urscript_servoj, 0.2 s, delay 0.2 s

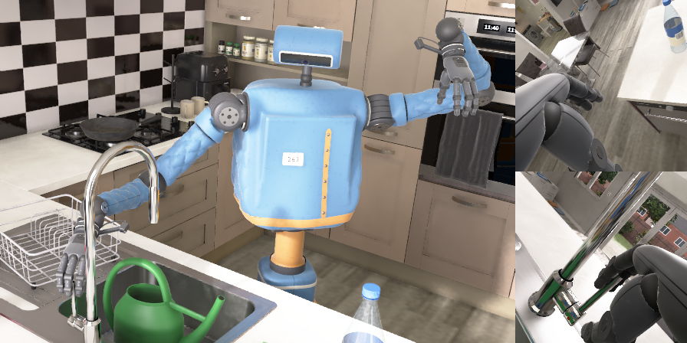R joints -1 42 31 80 54 -43 -20, 461 -680 123, 36 -11 -93, 89 -27 38, 51, tips 17 15 124, 26 78 125, 6 88 126, -15 78 121. L joints 131 68 -71 118 101 -108 51, 340 320 565, 0 0 -100, -100 0 0, 96, tips 17 13 122, 29 -106 123, 6 -107 125, -18 -107 121. Torso joints 528. Camera 1851 -602 935, -91 23 -34, 22 97 7
servoj([-0.0179, 0.7364, 0.5486, 1.3910, 0.9481, -0.7518, -0.3517]) # right
rq_move(120) # right
set_thumb([0.017, 0.015, 0.124]) # right
set_index([0.026, 0.078, 0.125]) # right
set_middle([0.006, 0.088, 0.126]) # right
set_ring([-0.015, 0.078, 0.121]) # right
servoj([2.2806, 1.1953, -1.2470, 2.0564, 1.7640, -1.8864, 0.8964]) # left
rq_move(0) # left
set_thumb([0.017, 0.013, 0.122]) # left
set_index([0.029, -0.106, 0.123]) # left
set_middle([0.006, -0.107, 0.125]) # left
set_ring([-0.018, -0.107, 0.121]) # left
set_torso([0.528])

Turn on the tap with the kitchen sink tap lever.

servoj([-0.1540, 0.6506, 0.6094, 1.5772, 0.8801, -0.7721, -0.2728]) # right
rq_move(153) # right
set_thumb([0.017, 0.016, 0.123]) # right
set_index([0.027, 0.077, 0.125]) # right
set_middle([0.006, 0.072, 0.123]) # right
set_ring([-0.015, 0.077, 0.121]) # right
servoj([2.2804, 1.2030, -1.2455, 2.0577, 1.7649, -1.8863, 0.8906]) # left
